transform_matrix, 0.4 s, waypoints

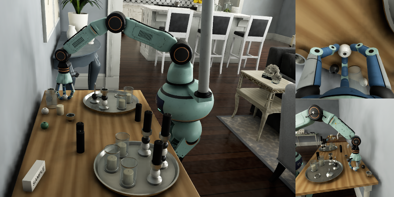R 596 -144 22, -1 0 -100, -13 99 0, 31, tips 0 -23 147, 20 12 146, -21 12 147. Base. Camera 488 1328 650, -24 -89 -39, -97 22 9
matrix: -0.992 -0.128 -0.006 0.596 -0.128 0.992 0.003 -0.144 0.005 0.004 -1.000 0.022; gripper: 0.031; thumb: 0.000 -0.023 0.147; index: 0.020 0.012 0.146; middle: -0.021 0.012 0.147
base: 0.000 0.000 0.000

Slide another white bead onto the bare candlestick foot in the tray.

matrix: -0.992 -0.128 -0.006 0.597 -0.128 0.992 0.003 -0.145 0.005 0.004 -1.000 0.027; gripper: 0.016; thumb: 0.000 -0.017 0.144; index: 0.014 0.008 0.143; middle: -0.013 0.007 0.143
base: -0.001 0.000 0.000
